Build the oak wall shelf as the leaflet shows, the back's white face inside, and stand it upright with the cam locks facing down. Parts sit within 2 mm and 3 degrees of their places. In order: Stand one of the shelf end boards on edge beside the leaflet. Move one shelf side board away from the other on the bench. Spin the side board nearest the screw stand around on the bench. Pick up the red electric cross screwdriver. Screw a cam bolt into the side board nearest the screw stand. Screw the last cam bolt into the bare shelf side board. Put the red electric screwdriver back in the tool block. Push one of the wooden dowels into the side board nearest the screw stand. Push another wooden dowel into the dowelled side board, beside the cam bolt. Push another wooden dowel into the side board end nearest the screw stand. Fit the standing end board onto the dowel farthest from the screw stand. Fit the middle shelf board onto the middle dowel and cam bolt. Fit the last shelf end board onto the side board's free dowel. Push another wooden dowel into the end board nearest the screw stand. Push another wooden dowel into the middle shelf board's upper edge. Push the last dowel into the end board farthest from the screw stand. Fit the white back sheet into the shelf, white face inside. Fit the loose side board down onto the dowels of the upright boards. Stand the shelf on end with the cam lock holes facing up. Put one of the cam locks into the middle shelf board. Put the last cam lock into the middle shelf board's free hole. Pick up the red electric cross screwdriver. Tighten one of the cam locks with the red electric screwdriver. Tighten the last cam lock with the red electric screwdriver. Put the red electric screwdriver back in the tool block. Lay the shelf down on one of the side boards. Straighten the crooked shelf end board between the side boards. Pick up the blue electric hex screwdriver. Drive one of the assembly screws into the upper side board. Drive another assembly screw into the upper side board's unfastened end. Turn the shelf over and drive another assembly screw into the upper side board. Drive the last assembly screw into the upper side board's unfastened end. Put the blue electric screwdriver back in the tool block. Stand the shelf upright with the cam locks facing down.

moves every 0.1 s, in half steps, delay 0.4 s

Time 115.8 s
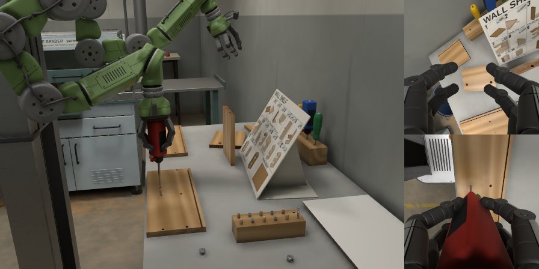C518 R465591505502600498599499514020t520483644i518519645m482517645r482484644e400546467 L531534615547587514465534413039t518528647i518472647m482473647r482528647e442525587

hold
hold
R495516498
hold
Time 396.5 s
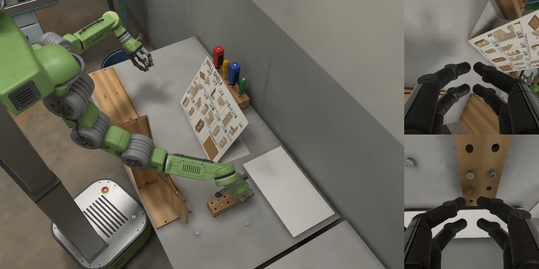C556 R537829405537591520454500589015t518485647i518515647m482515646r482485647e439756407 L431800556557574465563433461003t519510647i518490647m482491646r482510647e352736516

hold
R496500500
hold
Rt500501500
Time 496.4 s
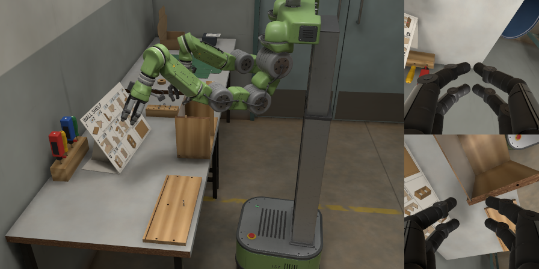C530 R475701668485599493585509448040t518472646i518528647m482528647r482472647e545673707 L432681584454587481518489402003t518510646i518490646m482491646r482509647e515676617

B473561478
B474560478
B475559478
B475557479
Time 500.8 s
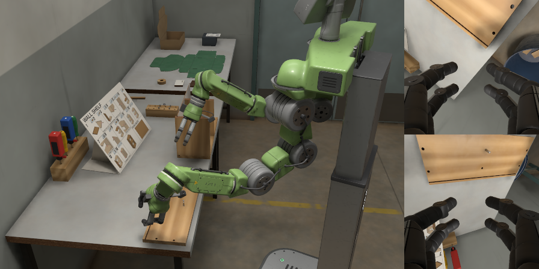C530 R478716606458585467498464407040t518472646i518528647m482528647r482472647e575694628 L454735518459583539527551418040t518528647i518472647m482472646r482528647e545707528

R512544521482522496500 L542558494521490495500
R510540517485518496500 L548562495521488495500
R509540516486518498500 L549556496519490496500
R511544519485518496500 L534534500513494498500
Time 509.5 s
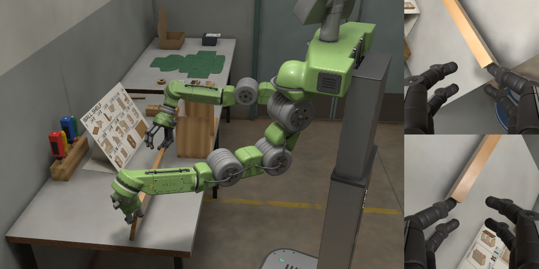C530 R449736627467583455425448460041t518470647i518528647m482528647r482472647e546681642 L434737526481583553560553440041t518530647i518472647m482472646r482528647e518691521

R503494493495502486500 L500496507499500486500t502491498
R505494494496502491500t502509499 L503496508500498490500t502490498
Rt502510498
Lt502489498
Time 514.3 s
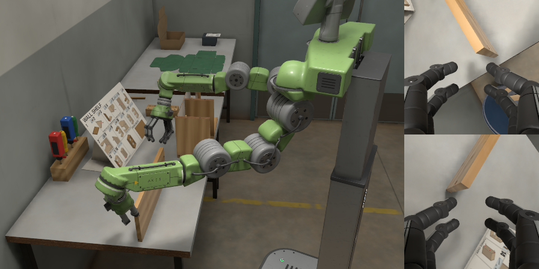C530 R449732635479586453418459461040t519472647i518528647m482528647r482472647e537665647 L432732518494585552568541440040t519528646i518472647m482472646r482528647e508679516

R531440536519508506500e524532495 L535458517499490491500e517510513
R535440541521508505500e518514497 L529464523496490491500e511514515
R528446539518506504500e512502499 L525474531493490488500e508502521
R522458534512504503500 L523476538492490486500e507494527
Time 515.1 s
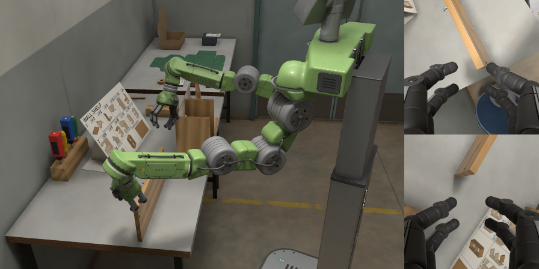C530 R455718644474591468417462460040t519472647i518528647m482528647r482472647e547669646 L439723524496588548576534444040t519528646i518472647m482472646r482528647e513679520

R530464545512504503500
R526470543511504502500
R527470547513504501500
R530468552514506502500
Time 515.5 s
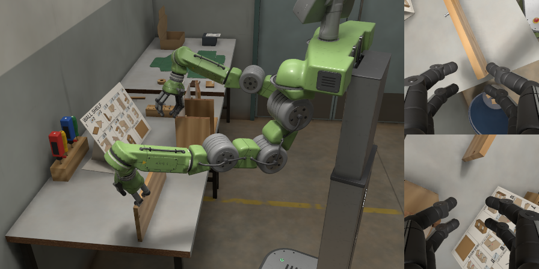C530 R461708655470593481416464459040t519472647i518528647m482528647r482472647e553669647 L441721527499589546579529446040t519528646i518472647m482472646r482528647e514678523

R532472548512504503500
R529476543510504503500
R533472552511504502500
R541466569517506503500
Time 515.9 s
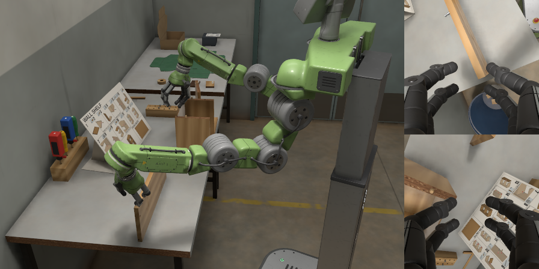C530 R466702665467594491415467458040t519472647i518528647m482528647r482472647e557668649 L441722527499589546579529446040t519528646i518472647m482472646r482528647e514678523

R548466579517506503500
R548468579517506503500
R538474566514506502500
R530482548510504503500
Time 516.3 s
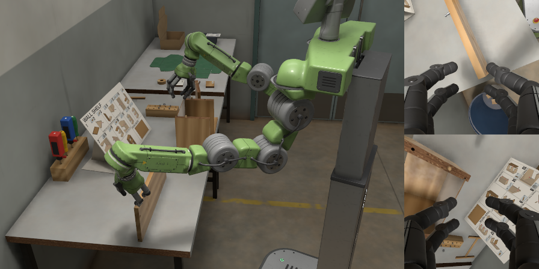C530 R472696676465594500415468459040t519472647i518528647m482528647r482472647e561668651 L441721527499589546579529446040t519528646i518472647m482472646r482528647e514678523

R530484548510504503500
R536482560511504502500
R541478569514504502500
R543480573514506502500
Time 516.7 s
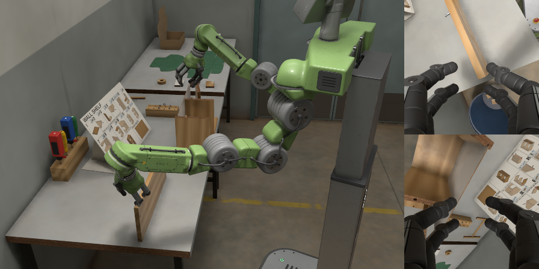C530 R481689693463592513414471459040t519472647i518528647m482528647r482472647e565668654 L441721527499589546579529446040t519528646i518472647m482472646r482528647e514678523

R537484562511504502500
R529488546507502503500
R526488543507504503500
R528488549508504501500
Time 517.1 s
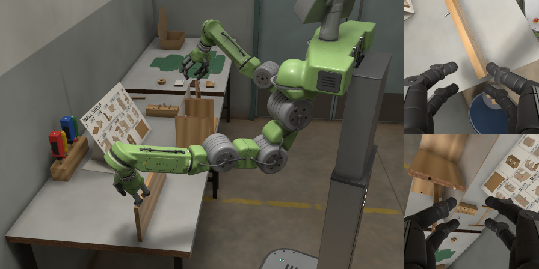C530 R488685705462590521413473459040t519472647i518528647m482528647r482472647e569669658 L441722527499589546579529446040t519528646i518472647m482472646r482528647e514678523

R521490536
R512496516503502500500
hold
hold
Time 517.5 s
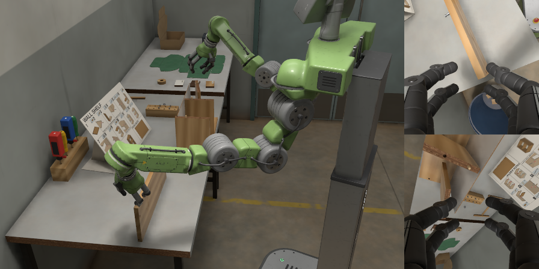C530 R494682717461588528412474460040t519472647i518528647m482528647r482472647e571670662 L441721527499589546579529446040t519528646i518472647m482472646r482528647e514678523

hold
hold
hold
R500500500 L503498500
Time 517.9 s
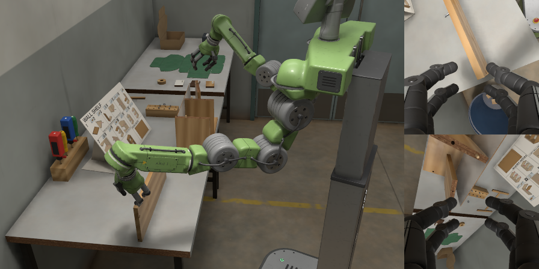C530 R497681722461587531412475460040t519472647i518528647m482528647r482472647e572670663 L441721527499589546579529446040t519528646i518472647m482472646r482528647e514678523

hold
hold
R503500500
L503498500
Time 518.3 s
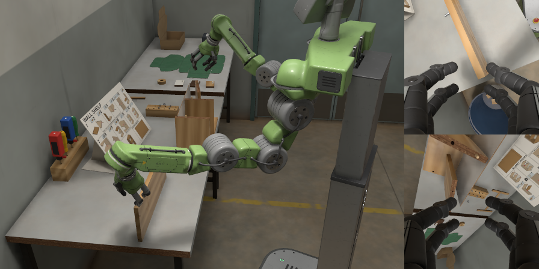C530 R496681722461587531412475460040t519472647i518528647m482528647r482472647e572670663 L441721527499589546579529446040t519528646i518472647m482472646r482528647e514678523

hold
B501498500
B504488500
B508473500
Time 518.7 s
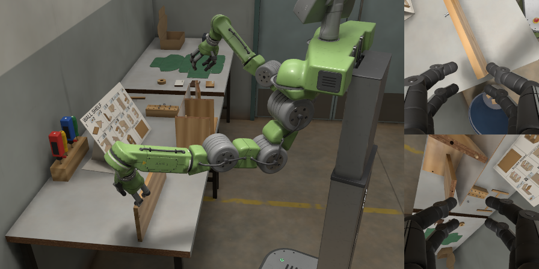C530 R496682722461587531412475460040t519472647i518528647m482528647r482472647e572670663 L441722527499589546579529446040t519528646i518472647m482472646r482528647e514678523

B511463500
B512462499
B509471499
hold
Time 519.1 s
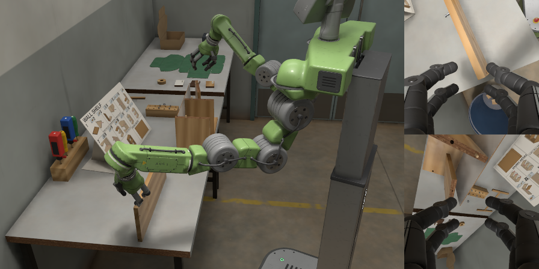C530 R496681722461587532412475460040t519472647i518528647m482528647r482472647e572670665 L441722528499589546579529447040t519528646i518472647m482472646r482528647e514678525

hold
hold
hold
hold
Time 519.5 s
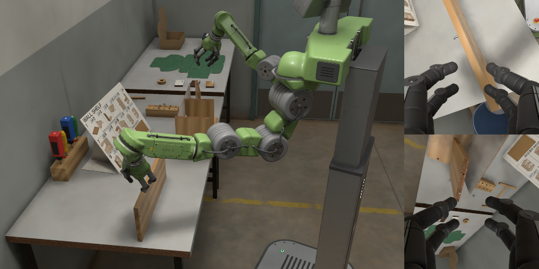C530 R500683742461587530412474461040t519472647i518528647m482528647r482472647e575670681 L444721547499589545579529446040t519528646i518472647m482472646r482528647e517679540

hold
hold
hold
L503500493500500500500
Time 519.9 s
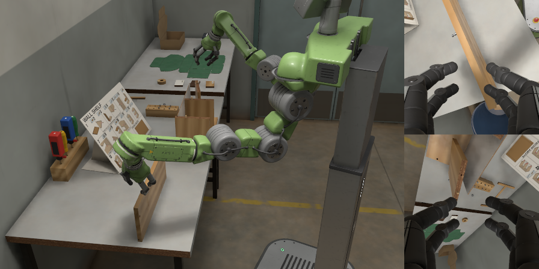C530 R499680736461587532412475460040t519472647i518528647m482528647r482472647e575670680 L444722542499589546580529447040t519528646i518472647m482472646r482528647e518678539

hold
L504498502499498498500
L511492529493492493500
L517486554487486489500
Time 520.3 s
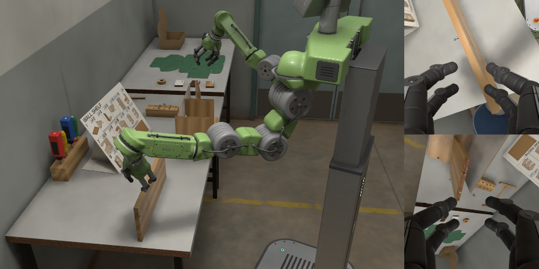C530 R500682740461587531412475460040t519472647i518528647m482528647r482472647e575670681 L444721546499589545579529446040t519528646i518472647m482472646r482528647e517679540

L522486568483482487500
L521492566481482487500
L517496554485484489500
L513498545487486492500
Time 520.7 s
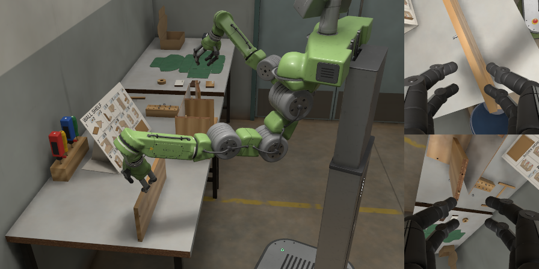C530 R499681738461587531412475460040t519472647i518528647m482528647r482472647e575670681 L445721546499590544581526448040t519528646i518472647m482472646r482528647e518678542

L514500549485484493500
Re498498501 L517502557483482493500e508510539
L514502554484484495500
L511504549486486498500
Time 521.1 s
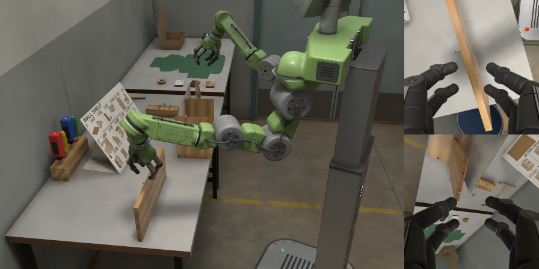C530 R500682739461587531412475460040t519472647i518528647m482528647r482472647e575670681 L449720560503595532589512456040t519528646i518472647m482472646r482528647e522676551

L509508553484484499500
L508516559483482500500
L506516552484486502500
L502518540487488502500
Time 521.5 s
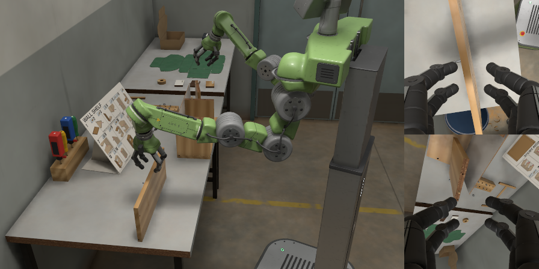C530 R500682739461587531412475460040t519472647i518528647m482528647r482472647e575670680 L451720570504598521594503467040t519528646i518472647m482472646r482528647e524678558

L497528537487486502500
L493532535488486504500
L496522522492492503500
L500506507
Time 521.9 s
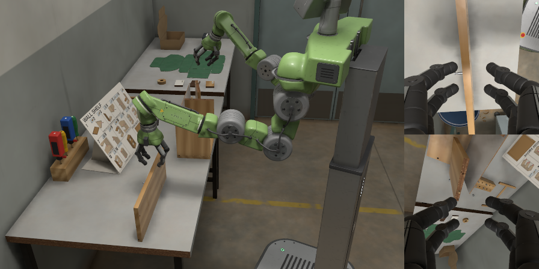C530 R500682739461587531412475460040t519472647i518528647m482528647r482472647e575670680 L452723582502600509597500478040t519528646i518472647m482472646r482528647e525679566

hold
hold
hold
L500502500r500499500
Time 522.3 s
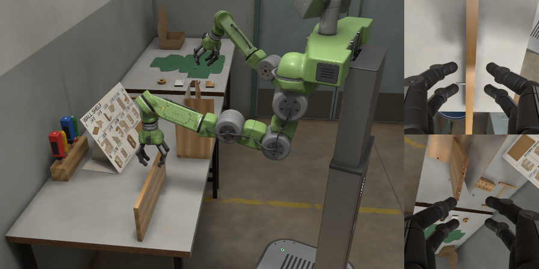C530 R499682739461587531412475460040t519472647i518528647m482528647r482472647e575670680 L451729588500600500599500486040t519528646i518472647m482472646r482528647e525682570

L501520504i500501500
L501536509498502501500t500489497i500515496m500515496r500484496
L502544506t500498500i500502500m500501500r500498500
L501546502500500500500t500494499i500509498m500509498r500490498
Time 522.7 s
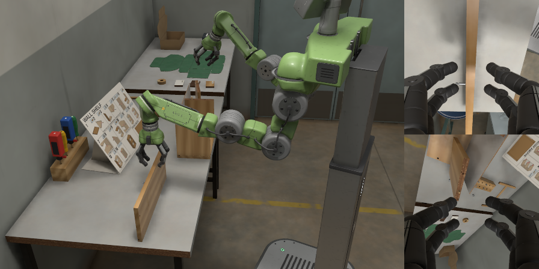C530 R500682739461587531412475460040t519472647i518528647m482528647r482472647e575670680 L451729588500600500599500486040t519528646i518472647m482472646r482528647e525682570

L502548499t500502502i500496502m500496502r500505502
L503546498t500501501
L502546499
L502544499r500502500
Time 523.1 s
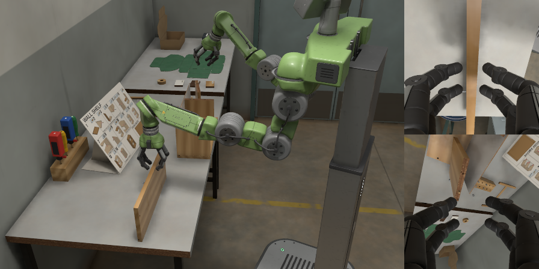C530 R500682739461587531412475460040t519472647i518528647m482528647r482472647e575670680 L450736590500600500599500485026t519522645i518480645m482480645r482519645e525686571

L502544499
L503542500
L503526498
hold
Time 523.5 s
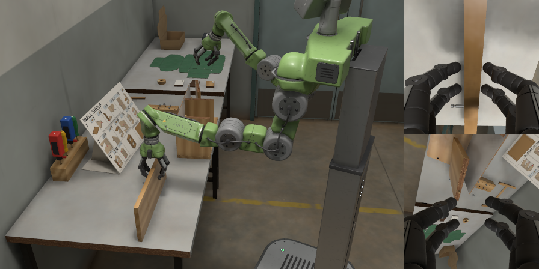C530 R500682739461587531412475460040t519472647i518528647m482528647r482472647e575670680 L450746590500600500599500486031t519523647i518477647m482477646r482523647e525691571

L502498499
Lt500497500i500503500m500502500r500498500
Lt500492500i500509500m500508500r500492500
Lt500494500i500506500m500506500r500494500
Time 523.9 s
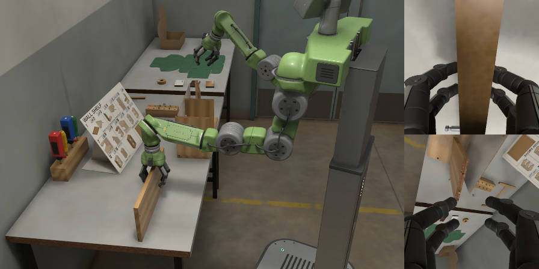C530 R500682739461587531412475460040t519472647i518528647m482528647r482472647e575670680 L451755590500600500599500486031t519524647i518476647m482476646r482524646e526695571

Lt500490496i500516494m500515495r500485495
Lt500498500i500502500m500501500r500498500
Lt500502501i500500501m500502501r500502501
Lt500489496i500517493m500516494r500483493
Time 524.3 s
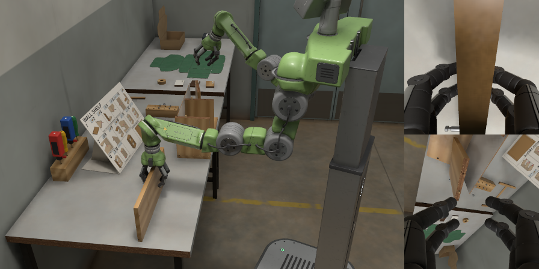C530 R500682739461587531412475460040t519472647i518528647m482528647r482472647e575670680 L450755590500600500599500486021t519518647i518481647m482480647r482520647e526695571

Lt500473486i500537477m500536478r500463478
Lt500464476i500547462m500546462r500452462
Lr500454464
Lm500545464
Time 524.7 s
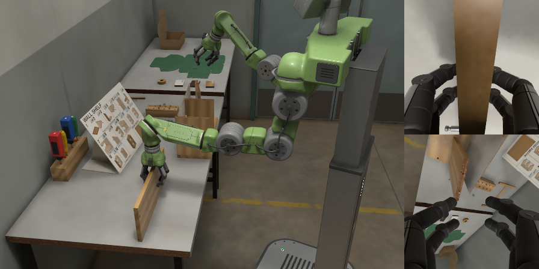C530 R500682739461587531412475460040t519472647i518528647m482528647r482472647e575670680 L450755590500600500599500486015t519516646i518485646m482485646r482516646e526695571

Lt499467478
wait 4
L502494499
hold
hold
R512502503504490505500 L502472499
R523504508507480510500 L503448500
R531508512508472511500 L507438510494504502500
R532508514509470513500 L514434519487510502500
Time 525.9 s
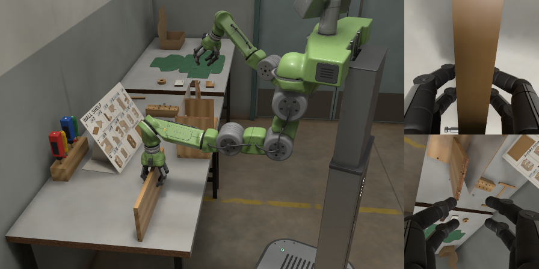C530 R499682739461587531412475460040t519472647i518528647m482528647r482472647e575670680 L450755590500600500599500486009t518512645i518488645m482488645r482512645e526695571

R528508514508472511500 L519424533481518504500
R524506512507476510500 L523418545476522505500
R524506512508476511500 L526420553471526504500
R528508512509472513500 L526424553469526505500
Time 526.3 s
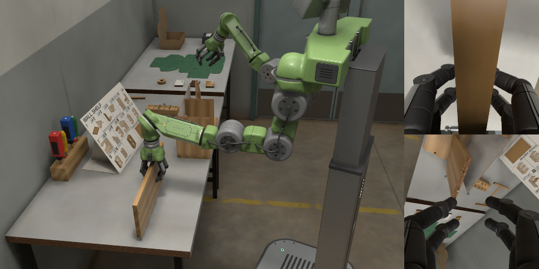C530 R502683740453583529419472448040t519472647i518528647m482528647r482472647e580675681 L451748590500600499599500485009t518512645i518488645m482488645r482513645e526691571

R527508510507474512500 L526428553469528505500
R524506510505478511500 L528432552469528505500
R524504510508476511500 L526440550469526505500
R527508513509472513500 L526444550471526504500
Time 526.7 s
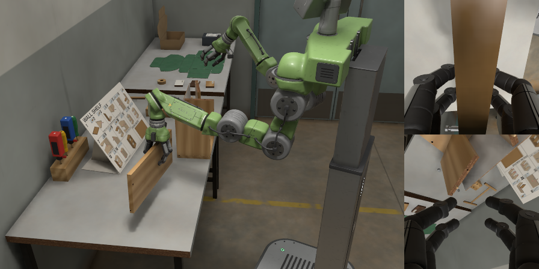C530 R507684743441577524433470432040t519472647i518528647m482528647r482472647e587681682 L455732599496599484595499470009t518512645i518488645m482488645r482513645e528684578

R525506511508474511500 L525450548471526504500
R521506509507476510500 L525454548472526506500
R523506508507474510500 L525460548472526506500
R525506511508472511500 L525464548472528506500
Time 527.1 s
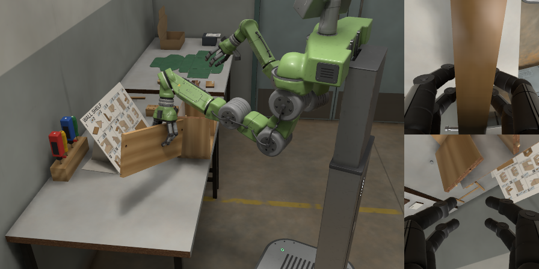C530 R512686746431570516450469419040t519472647i518528647m482528647r482472647e593686684 L459718609487593465587494452009t518512645i518488645m482488645r482512645e530677588

R524506510508474511500 L525466548472528506500
R523506508508478511500 L526468546472526506500
R523506508508476511500 L525472544472526506500
R524506510508472511500 L522478541474524504500
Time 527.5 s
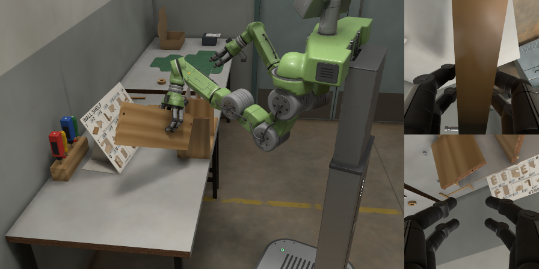C530 R516687748423564505470471409040t519472647i518528647m482528647r482472647e597688687 L464709620476584451577485438009t518512645i518488645m482488645r482512645e533673598

R521504509508474511500 L519482533479520505500
R521504509507478510500 L516484525484516505500
R523506508508476511500 L517484527481518504500t501468478i499545464m500546463
R524506510509472513500 L519482533479522505500
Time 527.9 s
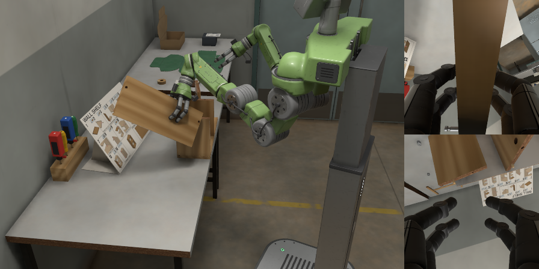C530 R521689750418557494489475404040t519472647i518528647m482528647r482472647e600689691 L468703630463572441563473428009t518512645i518488645m482487645r482512645e538672606

R524504510508474511500 L519484533479520505500
R520504508509478509500 L518486529482518506500
R521506509509476509500 L515488524484516505500
R523506508508472511500 L515488524485516503500
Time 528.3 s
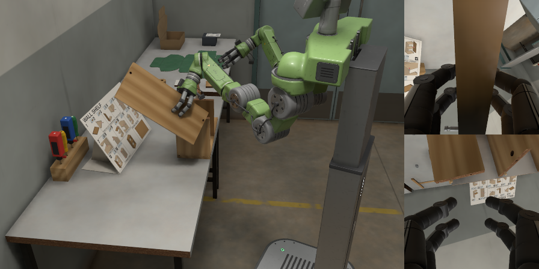C530 R525690753416551482510481402040t519472647i518528647m482528647r482472647e602688697 L471700638453562437553463424009t519512645i518488645m482487645r482512645e541674612

R523504508508474511500 L516486525484518505500
R520504508508478511500 L518486529481520504500
R519502506507478510500 L520486535478522506500
R519502506507480510500 L523484538476524505500
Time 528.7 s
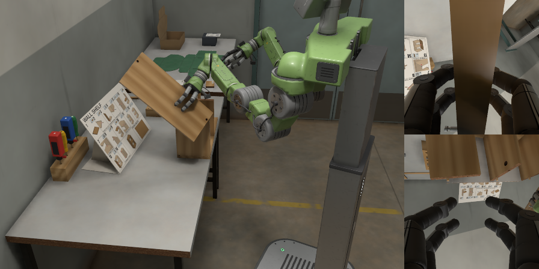C530 R530692755417546469529488405040t519472647i518528647m482528647r482472647e603685703 L474697645443552436543453423009t519512644i518488645m482487645r482512645e545677616

R512500503506488505500 L523486538476526505500
L520486535478524506500
L516490528482520506500
R503496493500500500500 L514490522484518505500
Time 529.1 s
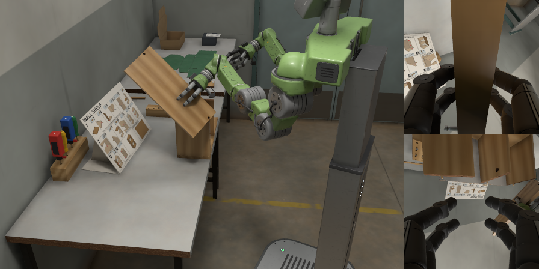C530 R534693757420541456547497412040t519472647i518528647m482528647r482472647e603680711 L477695652433541438533442425009t519512644i518488645m482487645r482512645e549680619

L514492527481520504500
R502498496 L517494534479524505500t499468480
L520496537476528505500
L521496539475528506500
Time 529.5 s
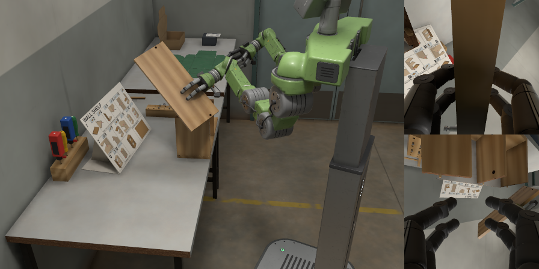C530 R535694758422540453552500414040t519472647i518528647m482528647r482472647e603678713 L481692661422529445522430432009t519512644i518488645m482487645r482512645e553682621

L520500537475528506500
L519504536476528505500
L516508535476526505500
L515510534479524505500
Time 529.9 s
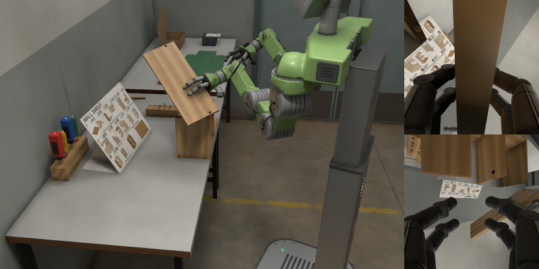C530 R535694758422540452552500415040t519472647i518528647m482528647r482472647e603678713 L483692667414521453514421440009t519512644i518488645m482487645r482512645e557683621

L512508526484522505500
L510508520487518502500
L510516525484520502500
L512524531481524504500
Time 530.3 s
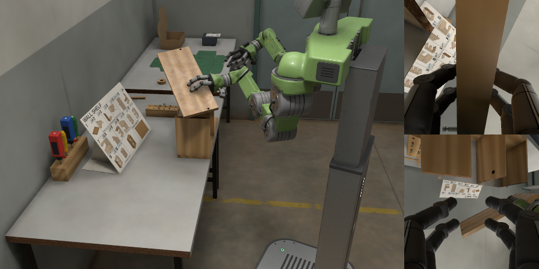C530 R536694758422540452552500415040t519472647i518528647m482528647r482472647e603678713 L487693678405509470504410457009t518513645i518488645m482487645r482511644e561685620

L514530532479526505500
L511530529481524504500
L508526524485520503500
L507522520488516501500t501468479r499457466
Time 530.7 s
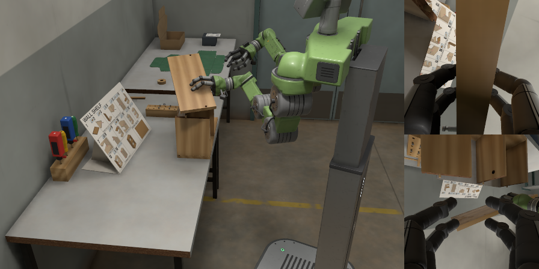C530 R535694758422540452552500415040t519472647i518528647m482528647r482472647e603678713 L489696685401504484500404470009t518513645i518488645m482487645r482511644e563687618

L507528520488516501500
L507530520487518502500
L504520512
hold
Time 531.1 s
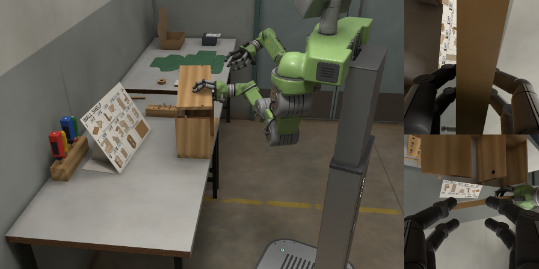C530 R536694758422540452552500415040t519472647i518528647m482528647r482472647e603678713 L491703693400501501499401486009t518513645i518488645m482486645r482511644e565690616

hold
hold
hold
L502496496504500499500
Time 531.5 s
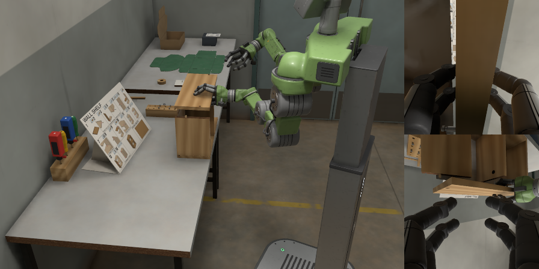C530 R536694758422540452552500415040t519472647i518528647m482528647r482472647e603678713 L492709698401500511499400497009t519513645i518488645m482486645r482511644e565692615

R503496493
hold
hold
hold
L501502492503502498500
